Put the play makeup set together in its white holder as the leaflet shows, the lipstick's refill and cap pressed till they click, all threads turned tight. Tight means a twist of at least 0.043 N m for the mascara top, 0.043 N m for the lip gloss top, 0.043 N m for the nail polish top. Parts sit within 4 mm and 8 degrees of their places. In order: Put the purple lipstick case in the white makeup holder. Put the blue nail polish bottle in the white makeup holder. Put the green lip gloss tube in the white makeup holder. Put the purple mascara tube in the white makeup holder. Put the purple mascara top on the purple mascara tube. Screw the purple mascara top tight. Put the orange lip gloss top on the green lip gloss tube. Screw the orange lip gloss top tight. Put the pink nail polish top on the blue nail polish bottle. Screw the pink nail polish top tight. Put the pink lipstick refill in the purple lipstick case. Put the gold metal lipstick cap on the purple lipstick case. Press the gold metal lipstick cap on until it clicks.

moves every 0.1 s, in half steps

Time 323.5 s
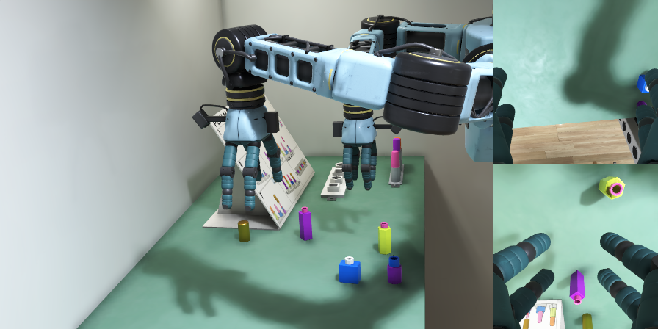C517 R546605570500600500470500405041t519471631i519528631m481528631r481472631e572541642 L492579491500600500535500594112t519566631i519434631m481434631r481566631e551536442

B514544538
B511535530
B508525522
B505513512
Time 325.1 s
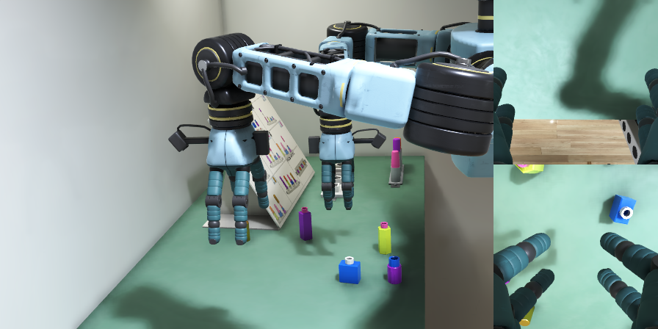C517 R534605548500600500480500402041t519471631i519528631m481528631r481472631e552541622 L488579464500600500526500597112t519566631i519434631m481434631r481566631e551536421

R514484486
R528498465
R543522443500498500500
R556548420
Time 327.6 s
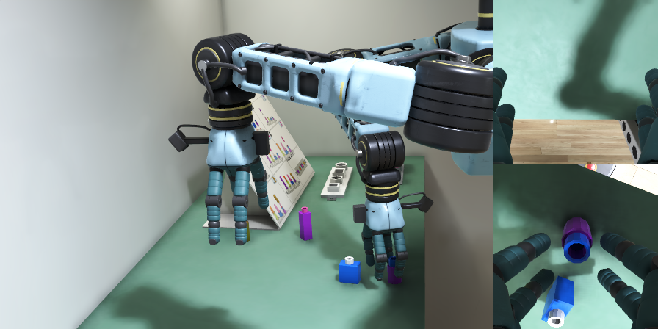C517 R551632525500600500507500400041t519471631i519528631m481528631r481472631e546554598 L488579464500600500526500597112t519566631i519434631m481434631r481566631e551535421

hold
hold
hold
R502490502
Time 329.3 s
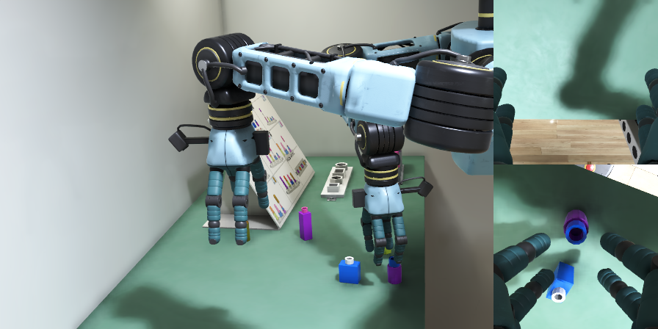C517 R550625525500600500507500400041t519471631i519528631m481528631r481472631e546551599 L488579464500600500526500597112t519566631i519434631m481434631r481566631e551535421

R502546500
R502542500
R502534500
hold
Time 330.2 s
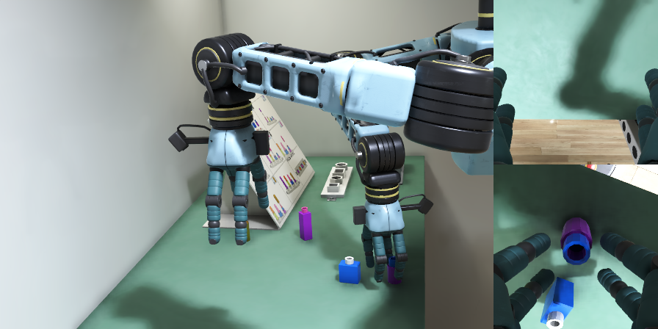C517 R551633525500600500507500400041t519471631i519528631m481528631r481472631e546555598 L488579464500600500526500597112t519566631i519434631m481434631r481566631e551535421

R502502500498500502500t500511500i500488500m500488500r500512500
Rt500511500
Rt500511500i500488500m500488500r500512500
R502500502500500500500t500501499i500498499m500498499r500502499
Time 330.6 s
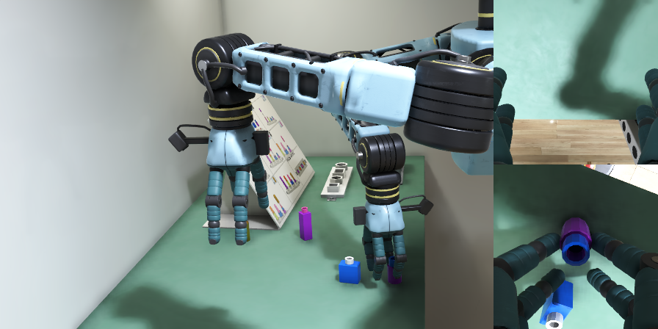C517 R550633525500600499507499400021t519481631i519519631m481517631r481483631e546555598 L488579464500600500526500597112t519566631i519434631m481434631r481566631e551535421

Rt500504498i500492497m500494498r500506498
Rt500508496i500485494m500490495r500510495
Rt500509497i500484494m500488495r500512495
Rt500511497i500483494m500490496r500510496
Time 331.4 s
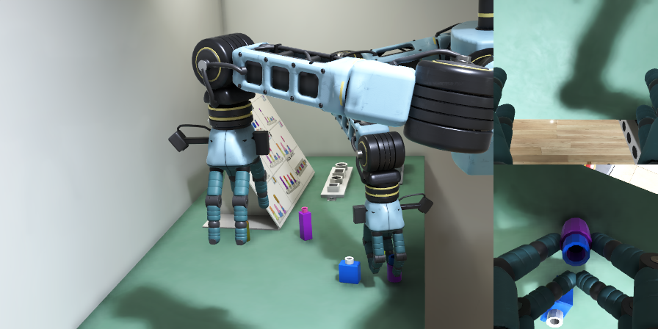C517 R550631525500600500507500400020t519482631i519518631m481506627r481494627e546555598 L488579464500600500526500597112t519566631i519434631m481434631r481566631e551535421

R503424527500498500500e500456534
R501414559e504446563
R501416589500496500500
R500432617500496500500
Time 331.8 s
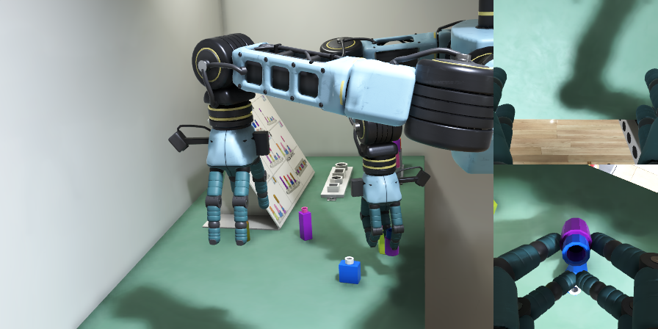C517 R550619532499600499508499400020t519482631i519518631m481506627r481494627e547547607 L488579464500600500526500597112t519566631i519434631m481434631r481566631e551535421

R500448635500494500500
R500466645
R502476647502496500500
R502484649502496498500
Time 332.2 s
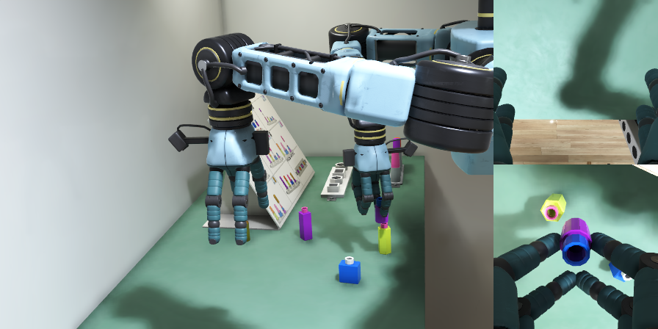C517 R550612554499600498511498401020t519482631i519518631m481506627r481494627e556542629 L488579464500600500526500597112t519566631i519434631m481434631r481566631e551535421

R502490649502496498500e603486626
R502492651502496498500e619490617
R502494651502496500500e630494605
R502494651502496500500e641500596
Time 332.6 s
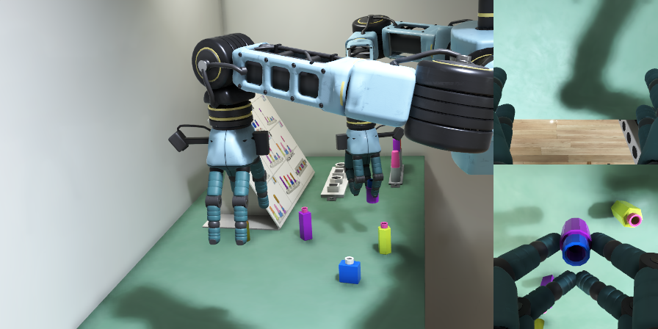C517 R550611577499600499513499401020t519482631i519518631m481506627r481494627e574541649 L488579464500600500526500597112t519566631i519434631m481434631r481566631e551535421

R502494651502494500500
R504494652
R504496652502496498500
R502494651502496498500
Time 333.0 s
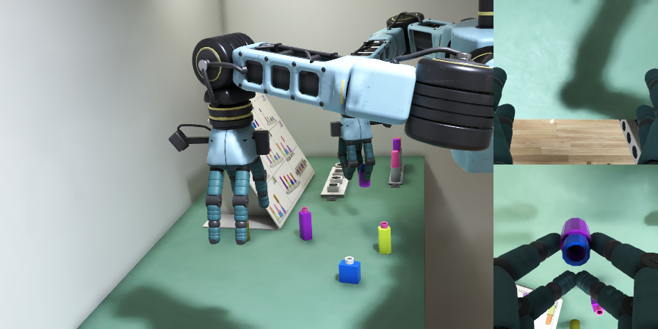C517 R550610601499600498516499401020t519482631i519518631m481506627r481494627e598542660 L489579464500600500526500597112t519566631i519434631m481434631r481566631e551534421

R502494651502496498500
R501494653502496500500
R501494653502496500500
R503494654502496500500
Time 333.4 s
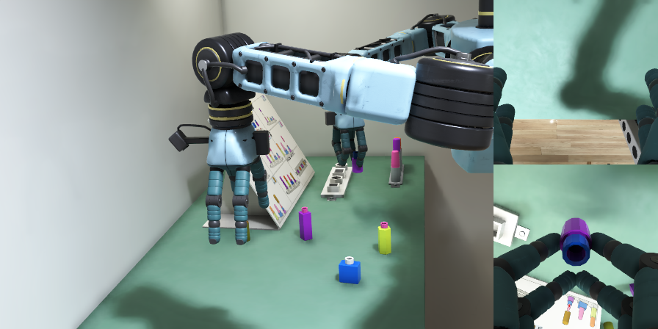C517 R550609624499600498518498402020t519482631i519518631m481506627r481494627e617545663 L489579464500600500526500597112t519566631i519434631m481434631r481566631e551534421

R501494653502496500500
R501496653502496500500
R502496651502494500500
R502496651
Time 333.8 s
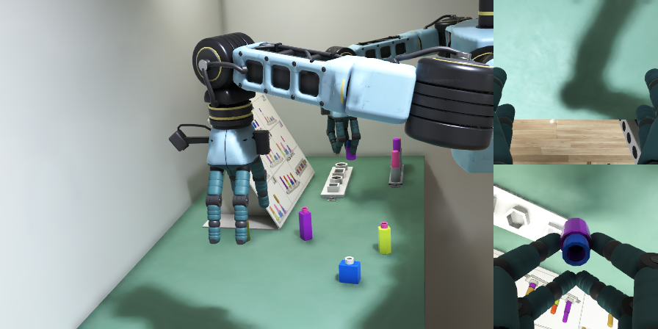C517 R550608645499600498520498402020t519482631i519518631m481506627r481494627e626547662 L489579464500600500526500597112t519566631i519434631m481434631r481566631e551534421

R504498652504496500500
R504502652504496500500
R502510651504496500500
R502524647502496500500
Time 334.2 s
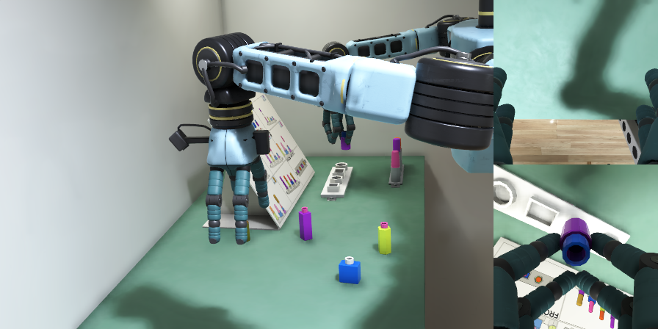C517 R550608672499600498523499403020t519482631i519518631m481506627r481494627e626547662 L489579464500600500526500597112t519566631i519434631m481434631r481566631e551534421

R501542641502496500500
R502562617504496500500
R503574589504496500500
R503572557
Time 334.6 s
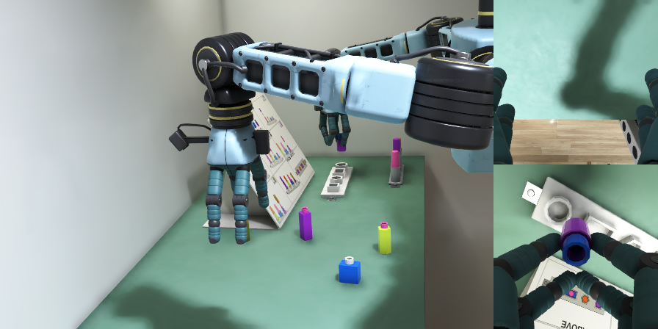C517 R550616691499600498525498403020t519482631i519518631m481506627r481494627e620547662 L488578464500600500526500597112t519566631i519434631m481434631r481566631e551534421

R504560531
R502538514
hold
hold
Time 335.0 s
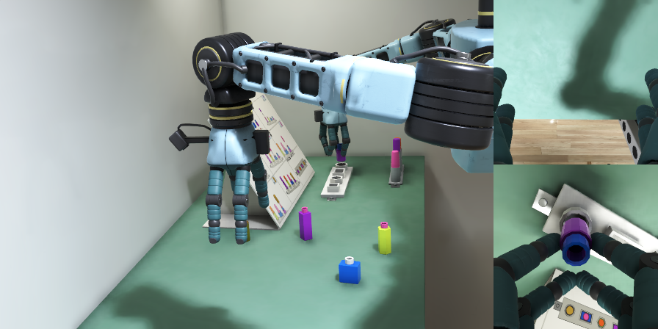C517 R550624695499600499526499403020t519482631i519518631m481506627r481494627e617548663 L489578464500600500526500597112t519566631i519434631m481434631r481566631e551534421

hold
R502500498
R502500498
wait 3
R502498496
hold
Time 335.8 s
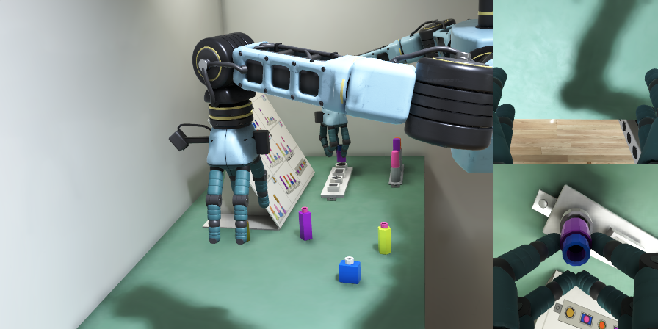C517 R550624695499600499526500403020t519482631i519518631m481506627r481494627e617548663 L489579464500600500526500597112t519566631i519434631m481434631r481566631e551534421

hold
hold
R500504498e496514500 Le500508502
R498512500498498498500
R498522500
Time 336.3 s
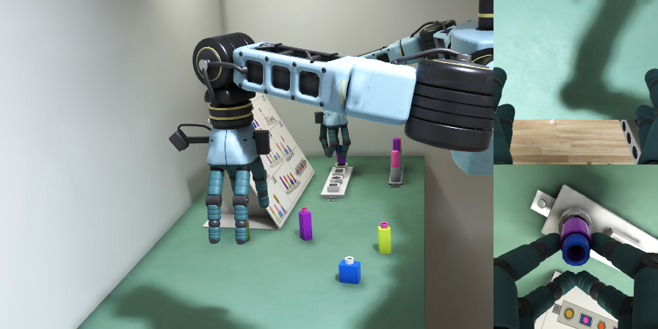C517 R550625695500600499526499403020t519482631i519518631m481506627r481494627e617550663 L489579464500600500526500597112t519566631i519434631m481434631r481566631e551535421

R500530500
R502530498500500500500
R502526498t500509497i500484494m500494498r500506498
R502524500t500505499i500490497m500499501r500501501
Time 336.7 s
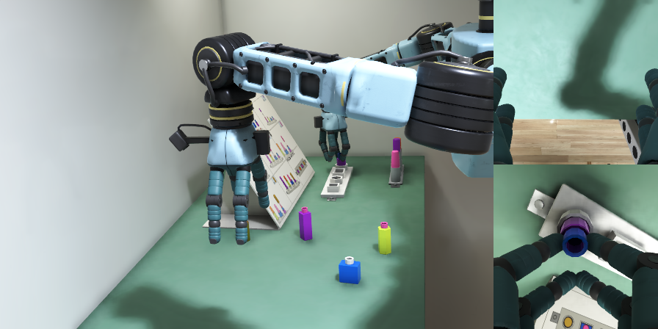C517 R550628694500600499527499404014t519484630i519515630m481506627r481494627e615550663 L489579464500600500526500597112t519566631i519434631m481434631r481566631e551535421

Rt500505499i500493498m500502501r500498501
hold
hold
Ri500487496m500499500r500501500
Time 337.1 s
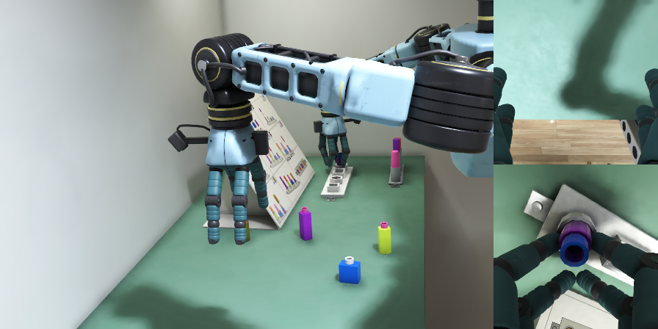C517 R550631695501600499527498404020t519482631i519518631m481508628r481492628e614551663 L488579465500600500526500597112t519566631i519434631m481434631r481566631e550535421

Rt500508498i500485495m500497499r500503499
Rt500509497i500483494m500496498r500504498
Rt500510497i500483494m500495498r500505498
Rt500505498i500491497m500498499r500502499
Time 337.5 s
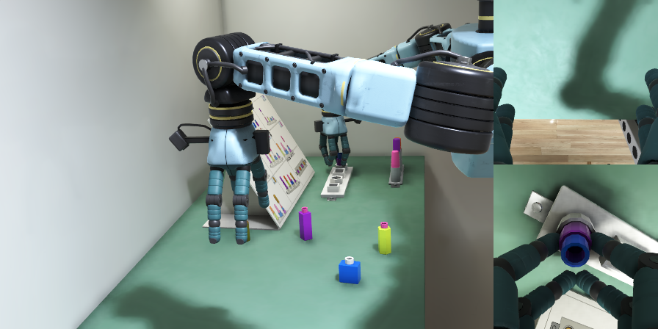C517 R550631695500600499527499404020t519482631i519518631m481507628r481493628e615551663 L489578464500600500526500597112t519566631i519434631m481434631r481566631e551535421

R502496498t500500499i500501500m500501500r500499500
R502490498t500498500i500503500m500503501r500497501
R502478498t500496500i500504500m500505501r500495501
R502460498t500492501i500507500m500512502r500488502
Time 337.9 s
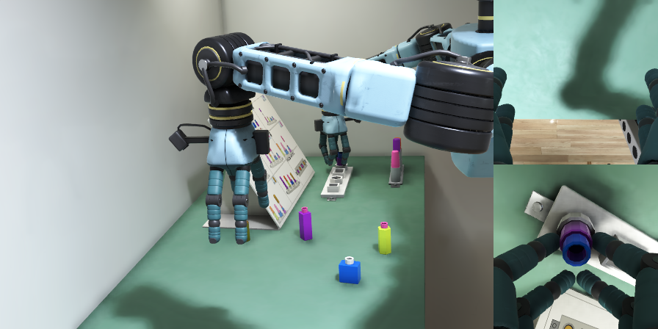C517 R550630695500600499527499404025t519480631i519521631m481509628r481491628e615551663 L489578464500600500526500597112t519566631i519434631m481434631r481566631e551535421

R502440498t500494500i500505500m500513502r500487502
R502440498t500498500i500503500m500512502r500488502
R500456500
hold
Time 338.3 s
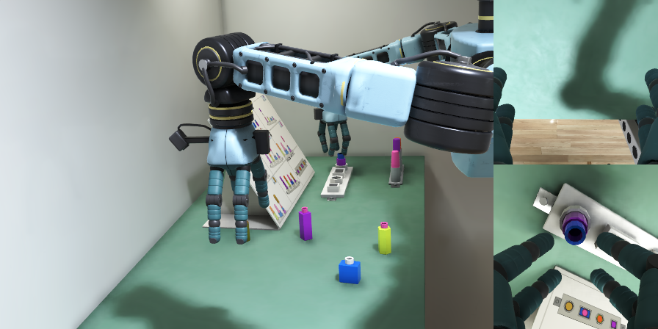C517 R550621695500600499527499404035t519475631i519525631m481522631r481478631e617550663 L489578464500600500526500597112t519566631i519434631m481434631r481566631e551535421

Rm500503501r500497501
hold
R502498498m500501500r500499500
hold
R502492496t500491500i500509500m500509500r500491500
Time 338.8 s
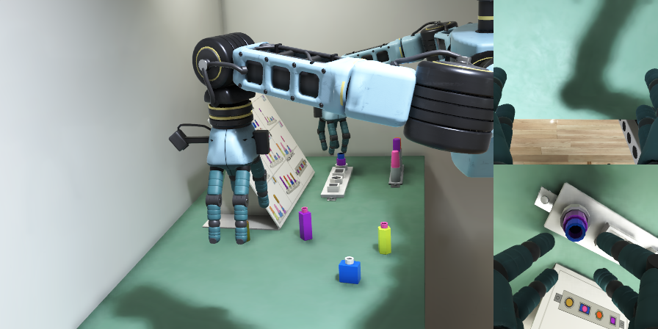C517 R550620695500600499527499404034t519475631i519525631m481525631r481475631e617549663 L489578464500600500526500597112t519566631i519434631m481434631r481566631e551535421

R501478494500498500500
R499464478500494500500m500508500r500492500
R498450451500490500500
R494450419500484500500
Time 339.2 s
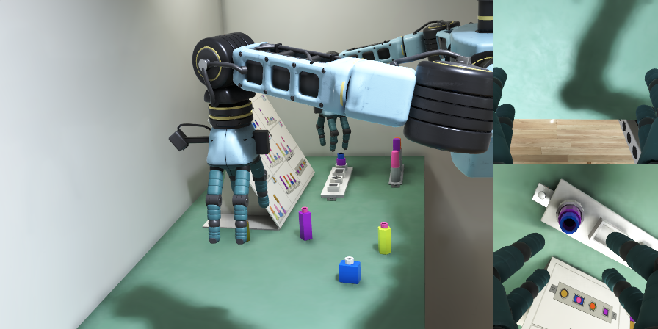C517 R550616692500600499529499404051t519466631i519534631m481533631r481467631e619549662 L488578464500600500526500597112t519566631i519434631m481434631r481566631e551535421

R492454388500482500500
R490466366500480500500
R488478353500478500500
R488488349498478500500
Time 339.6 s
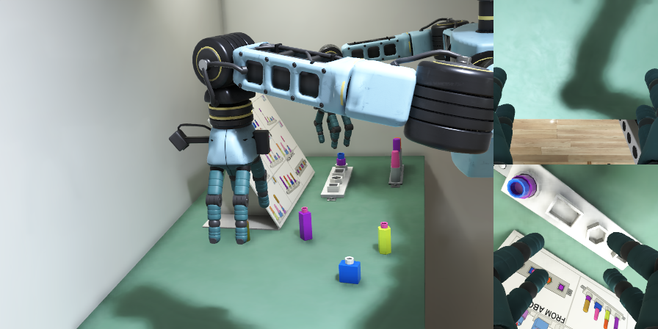C517 R547610673500600500539500408052t519466631i519534631m481534631r481466631e623548662 L489578464500600500526500597112t519566631i519434631m481434631r481566631e551535421

R488494347498478500500
R488496347498478500500
R489498345498478500500
R489500345498478500500e445496503
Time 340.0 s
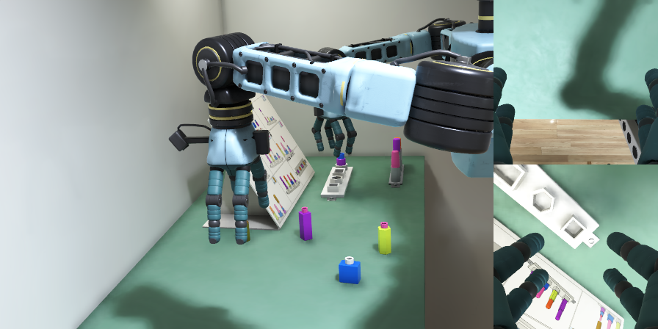C517 R545609652500600500548500412052t519466631i519534631m481534631r481466631e620548662 L489579464500600500526500597112t519566631i519434631m481434631r481566631e551535421

R489500345498478500500e434492500 Le502496500
R489502345498478500500
R490500348498476500500
R490500348498476500500
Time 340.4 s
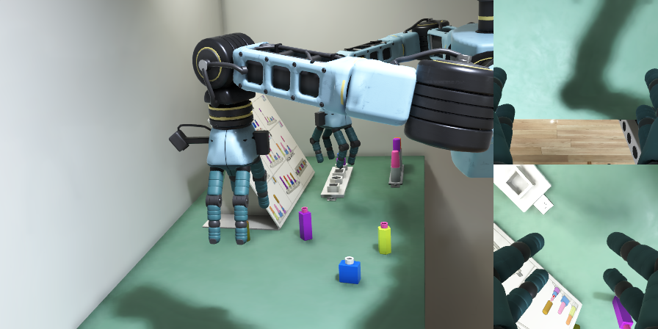C517 R542609625500600500560500420052t519466631i519534631m481534631r481466631e609547662 L489579464500600500526500597112t519566631i519434631m481434631r481566631e551535421

R490500348498478500500
R489502345498478500500
R489502345498478500500e371492454
R489502345498478500500 Le498504500
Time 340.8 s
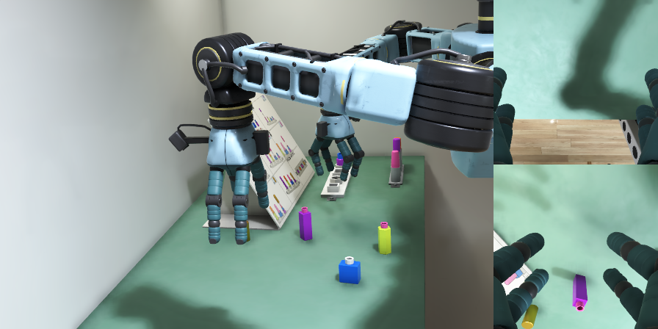C517 R540609602500600501569500428052t519466631i519534631m481534631r481466631e590547658 L488579464500600500526500597112t519566631i519434631m481434631r481566631e551535421

R491500346498478500500
R491500346498478500500
R491500346498478500500
R491500346498478500500
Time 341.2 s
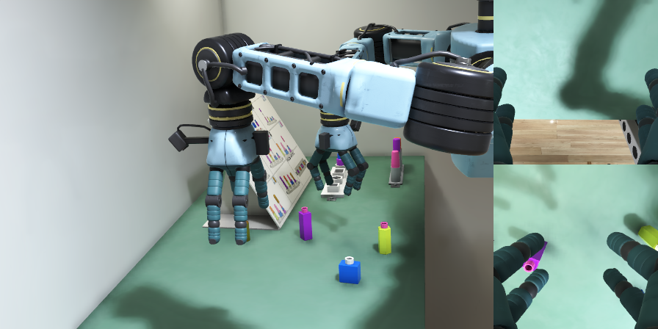C517 R537609578500600501577500436052t519466631i519534631m481534631r481466631e570546646 L488579464500600500526500597112t519566631i519434631m481434631r481566631e551536421

R493502346498478500500e399504385
R492504348496478501500e412506376
R490508348496478501500e423508370
R490514348498478502500e436512365
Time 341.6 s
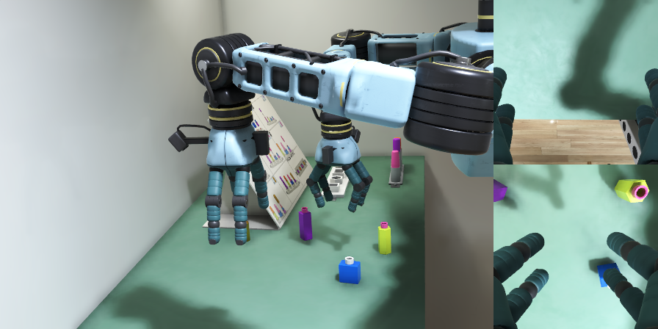C517 R535610554501600501584500446052t519466631i519534631m481534631r481466631e554547627 L488579464500600500526500597112t519566631i519434631m481434631r481566631e551535421

R490522350498478502500e449514361
R493534362498478502500
R496550383498480502500
R499558413498482502500
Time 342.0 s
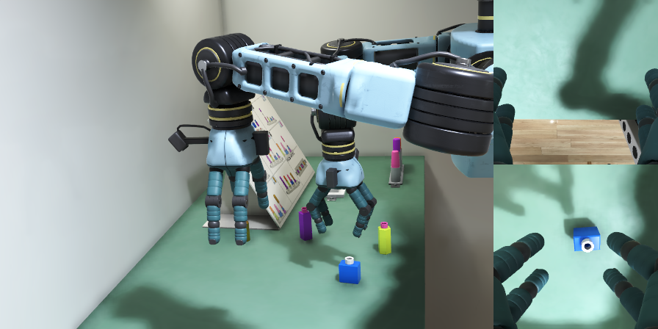C517 R533614534501600501589500455052t519466631i519534631m481534631r481466631e547550606 L488579464500600500526500597112t519566631i519434631m481434631r481566631e551535421

R501556446
R502542470498492502500
R501526488
hold
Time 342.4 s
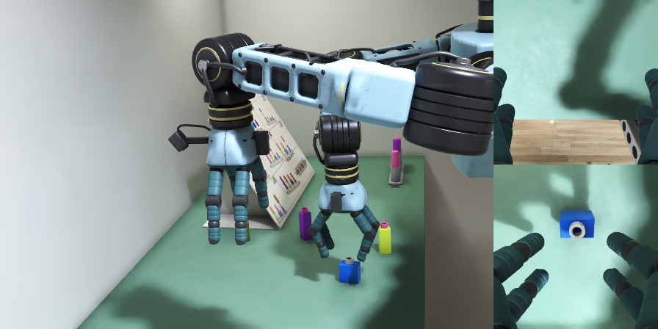C517 R533622525500600501592500461052t519466631i519534631m481534631r481466631e546554599 L488579464500600500526500597112t519566631i519434631m481434631r481566631e551535421

hold
R502500500
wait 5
R501498504
hold
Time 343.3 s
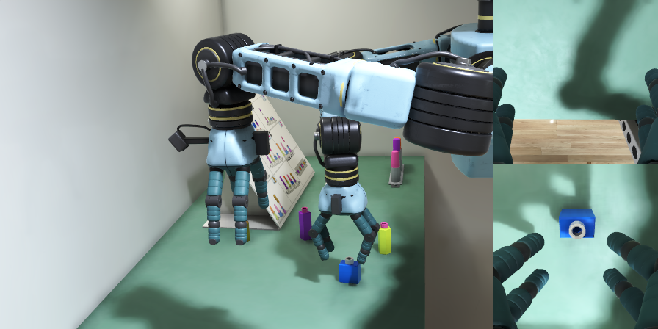C517 R533623525500600500592500462052t519466631i519534631m481534631r481466631e546554599 L488579464500600500526500597112t519566631i519434631m481434631r481566631e551535421

hold
hold
hold
R504512500
R506526501
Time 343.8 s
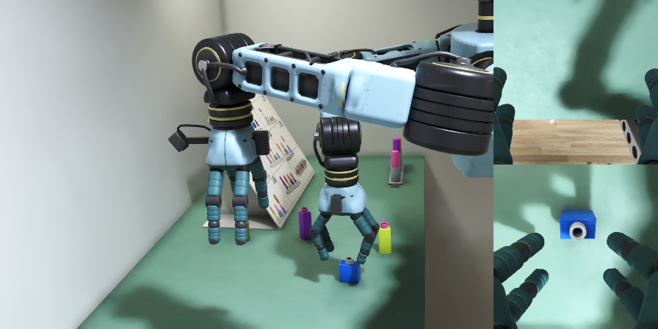C517 R533623525500600500592500462052t519466631i519534631m481534631r481466631e546554599 L488579464500600500526500597112t519566631i519434631m481434631r481566631e551535421

R506538501498500500500
R504544500
R504538500
R504530500
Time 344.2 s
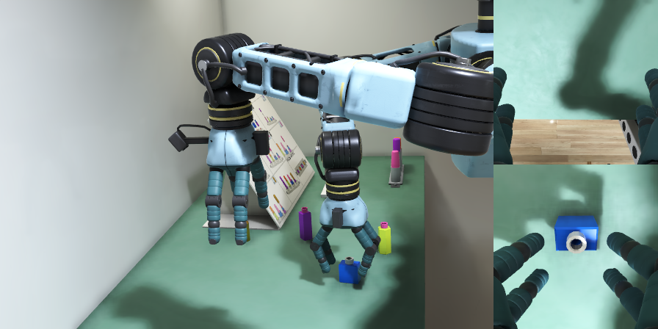C517 R533630525500600500592500462052t519466631i519534631m481534631r481466631e547558599 L488579464500600500526500597112t519566631i519434631m481434631r481566631e551535421

R504518500
R502510500
hold
hold
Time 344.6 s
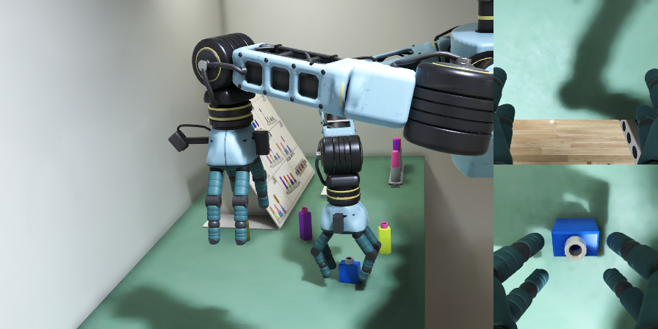C517 R533632525500600500592500462052t519466631i519534631m481534631r481466631e547559598 L488579464500600500526500597112t519566631i519434631m481434631r481566631e551535421

hold
Rt500506500i500494500m500494500r500506500
R502500502502500502500t500512500i500488500m500488500r500512500
Rt500512500i500488500m500488500r500512500
Rt500513500i500487500m500488500r500512500
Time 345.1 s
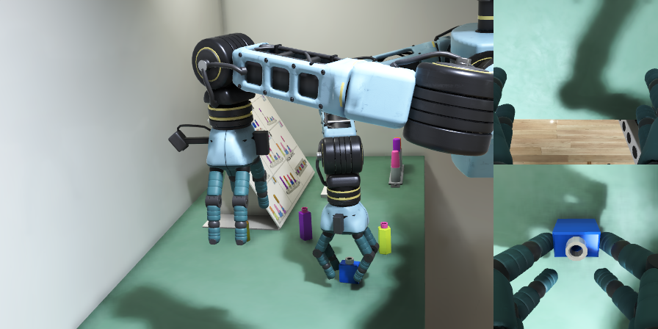C517 R533632525500600500592501462033t519476632i519525632m481524631r481476631e547559598 L488579464500600500526500597112t519566631i519434631m481434631r481566631e551535421

R502498502500500500500t500505500i500496500m500487500r500513500
Rt500503499i500494498m500497499r500503499
Rt500508497i500486495m500493497r500507497
R502500500t500513495i500478492m500488494r500512494
